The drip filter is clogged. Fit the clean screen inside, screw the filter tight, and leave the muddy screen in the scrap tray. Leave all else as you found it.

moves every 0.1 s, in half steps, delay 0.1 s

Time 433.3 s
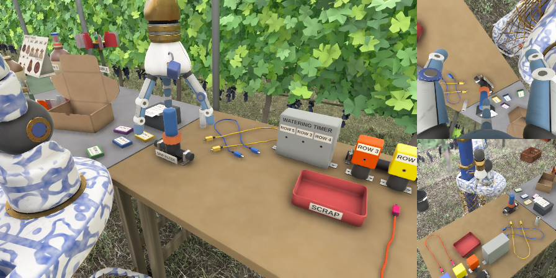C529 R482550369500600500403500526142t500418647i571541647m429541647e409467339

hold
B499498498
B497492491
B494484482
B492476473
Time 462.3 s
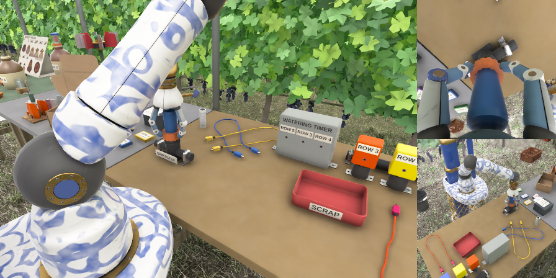C529 R470590429500600500501500400055t500465646i531518646m469518646e500495361

hold
R500498500500500500500
hold
Ri479490493
Rt500512496i484492495m516491494
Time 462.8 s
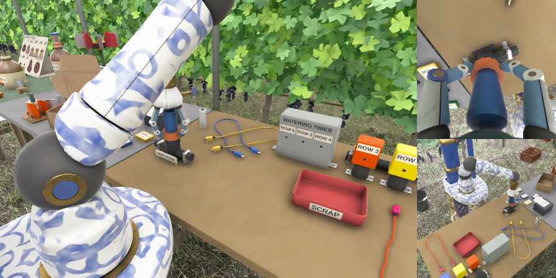C529 R470589429500600500502500400055t500465646i531518646m469518646e500495361

R500502500t500504499i494497499m506497499
R500502500500498500500t500499500i501500500m500501500
R500502500t500499500i501500500m499501500
R500500500500500500500t500498500i501501500m499501500
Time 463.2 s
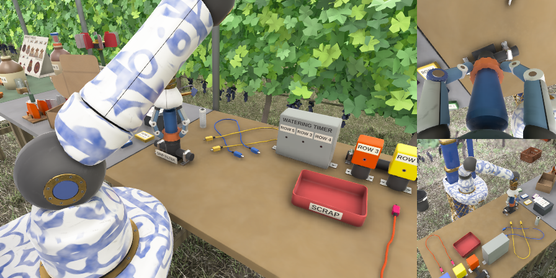C529 R470590429500600500503500400059t500463646i533519647m467519647e500496361

R500496500500510500500t500498500i502501500m498501500
R499488498500526500500t500498500
R499478498500544500500
R500472500500556500500
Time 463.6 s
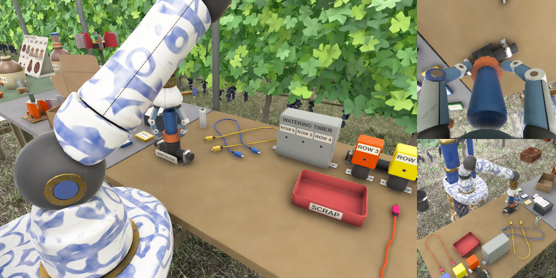C529 R470587429500600500479500402063t500461646i535520647m466520647e498493360

R500476500500550500500t500499500
R500484500500536500500
R500492500500518500500
hold
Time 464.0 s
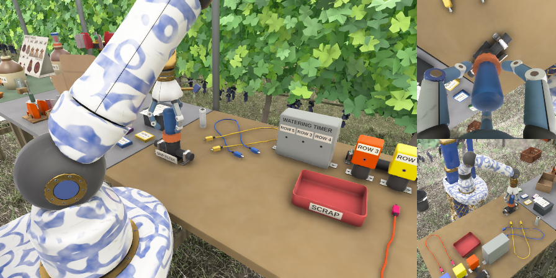C529 R470584429500600500458500409064t500460646i535520647m466520647e494489359

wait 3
Rt500505500i495497500m505497500
Rt500511500i490495500m510494500
Rt500511500i489494500m511493500
Rt500511500i489494500m511493500
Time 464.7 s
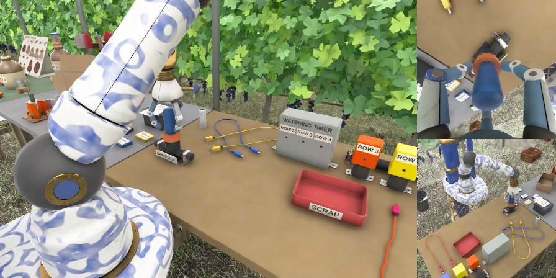C529 R470584429500600500458500409050t500467646i529517647m471517647e494489359

Rt500511500i489494500m511493500
Rt500511500i498499500m503498500
Rt500505498i491495496m509495496
Rt500517491i475486486m525486485
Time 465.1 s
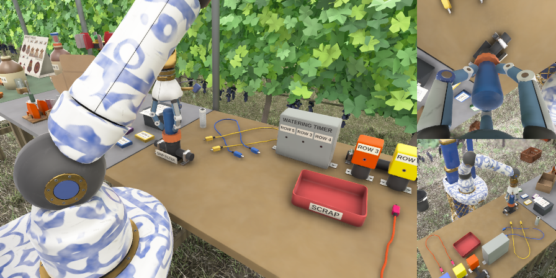C529 R470584429500600500458500409037t500475648i524514648m476514648e494489359

Rt500527483i463478473m537478472
Rt500531481i461478470m539478469
Rt500530482m539478470
Rt500529483m539479471
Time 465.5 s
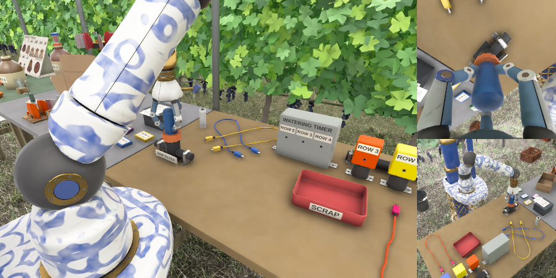C529 R470584429500600500458500409034t500476646i523513646m478513646e494489359

hold
Ri461479471
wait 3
R501496497
hold
hold
R500492500
R499488498
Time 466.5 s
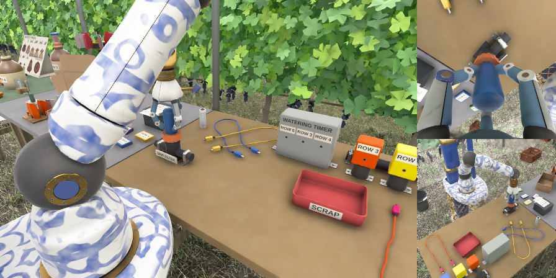C529 R470584429500600500458500409034t500476646i523513646m478513646e494489358

R499484498
R500482500
R500484500
R500484500
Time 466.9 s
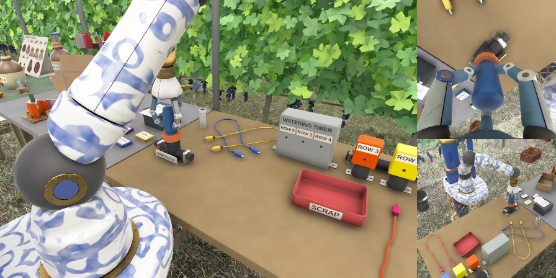C529 R470582429500600500458500409034t500476645i523513646m478513646e494489358

R500478500
R499474498
R499480498
R500474500
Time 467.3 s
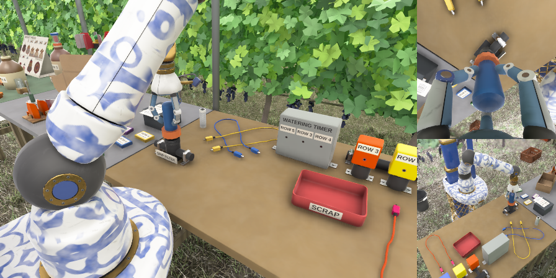C529 R470578429500600500458500409034t500477645i523513646m478513647e493487356

R500450500
R502428499
R500416496500502500500
R498416488500506500500
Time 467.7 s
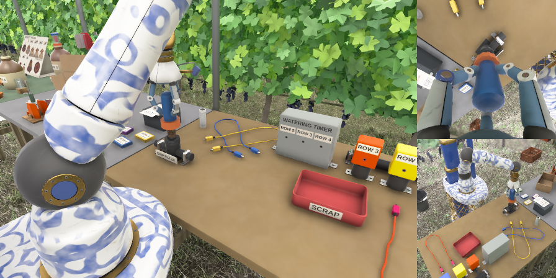C529 R470566429500600501458501409034t500477645i523513646m478513647e490483352

R495440466497518499500e481470460
R494470442498530501500
R490496414500544500500
R486514394500556500500
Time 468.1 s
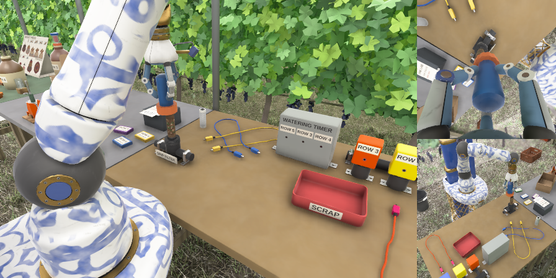C529 R469556417500600501440501420034t500477645i523513646m478513647e483474339

R485544397498554501500
R491570416498544501500
R496596446498528501500
R498612471498514501500
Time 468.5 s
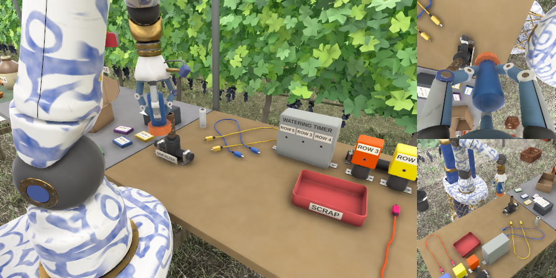C529 R467567400500600501418501443034t500477645i523513646m478513647e472468328

R499618489498506501500
R499612498
R498590501
R498568501
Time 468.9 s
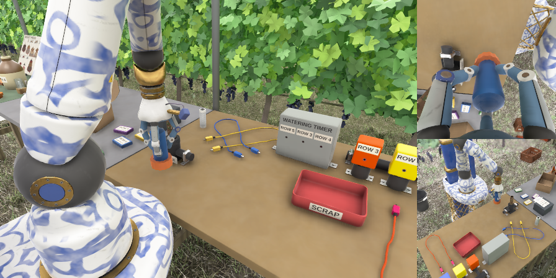C529 R466592398500600499416499446034t500477645i523513646m478513647e481474342

R499544498
R500528500
R500518500
R500514500
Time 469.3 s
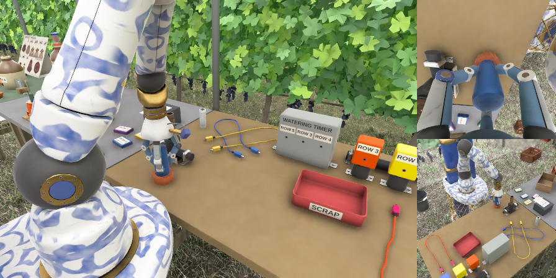C529 R466601398500600500416500446034t500477645i523513646m478513647e483477348

R500508500
hold
hold
hold
hold
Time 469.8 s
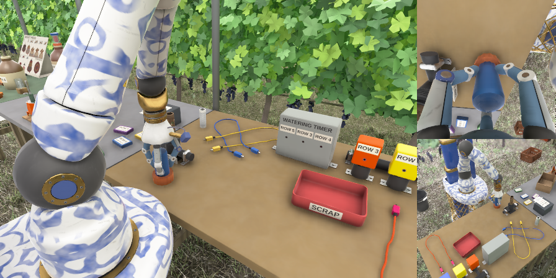C529 R466602398500600500416500446034t500477645i523513646m478513647e484478349

hold
hold
R501500502
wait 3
R500502500
R500506500
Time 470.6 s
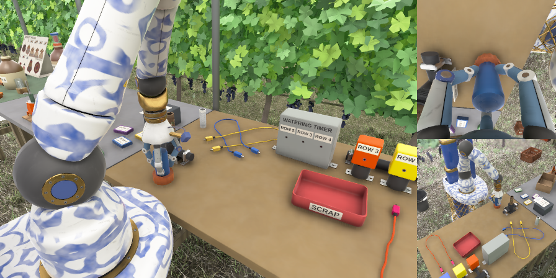C529 R466602398500600500416500446034t500477645i523513646m478513646e484478349

R500498500
hold
hold
hold
hold
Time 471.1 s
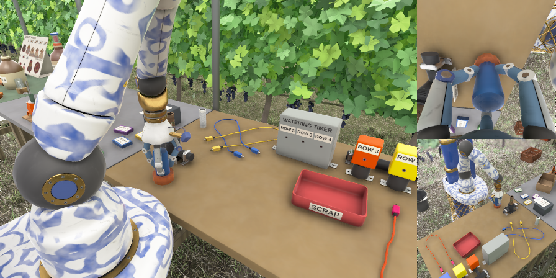C529 R466602398500600500416500446034t500477645i523513646m478513646e484478349

hold
R500500500500498500500t500525487i466480477m534480477
Rt500511496i484491493m516491493
R499498498500498500500t500499500i500500501m500500501
R499496498i501501500m499501500
R502488499t500499500i501501500m499501500
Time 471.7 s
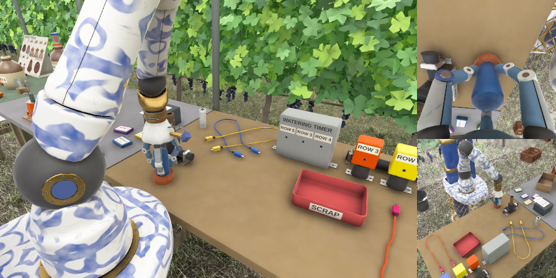C529 R466602398500600500417500445038t500474646i524513647m476513647e484477349

R503474501t500499499i501501499m499501499
R500450500t500496499i503502499m497502499
R500426500t500493500i505503499m494503499
R500404500t500494501m495503500
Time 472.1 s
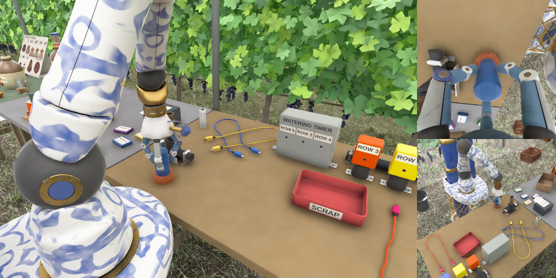C529 R466592398500600500417500445046t500470645i527516646m473516646e480473341

R501392506t500496501i502501500
R502400524500490500500m499500500
R505420547498476501500
R510440578498460501500
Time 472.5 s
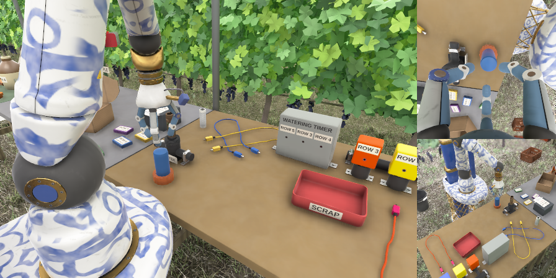C529 R466573402501600501420501441052t500467646i530517646m470517647e473469332

R514456602498448501500
R512472603500446500500
R511484589500452500500
R508506566502466499500
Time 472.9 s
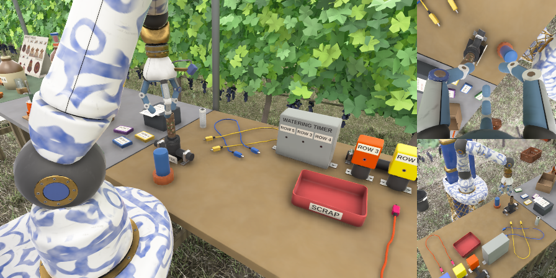C529 R469564423500600499449499414052t500467646i529517646m470517646e487479348

R506532545502478499500
R502554521
R501566506503496501500
R500556500
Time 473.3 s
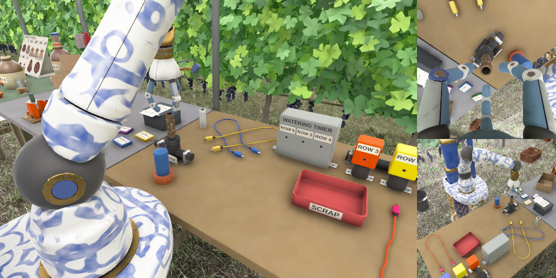C529 R470572429500600499458499409052t500467646i529517646m470517646e491485356

R500534500
R498516501
hold
hold
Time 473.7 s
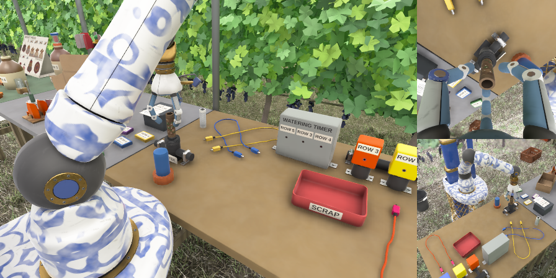C529 R470579429500600500458500409052t500467646i529517646m470517646e492486357

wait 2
Rt500505500i496498500m505498500
Rt500510500i491495500m510495500
Rt500511500i490495500m510494500
Rt500511500i490494500m510494500
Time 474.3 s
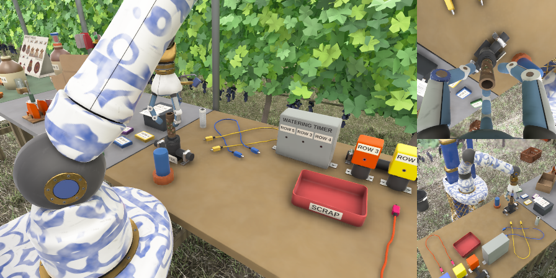C529 R470579429500600500458500409039t500473646i525514646m476514647e492486357

Rt500511500i490494500m511494500
Rt500511500i490494500m511494500
Rt500500499i498499499m502499499
Rt500507495i488493493m512493492
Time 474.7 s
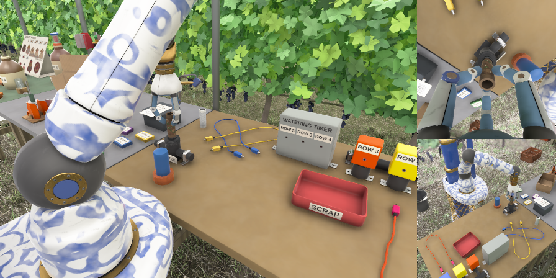C529 R470579429500600500458500409022t500482648i517510648m483509649e492486357

Rt500515490i479488485m521488484
Rt500520489i475486482m525486482
Rt500519490i476487484
Rt500518490m524488484
hold
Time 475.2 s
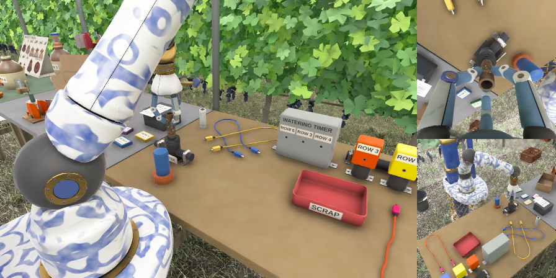C529 R470579429500600500458500409020t500483645i516508646m484508646e492486357

hold
R502490499
R502484499
R500476500
R500470500
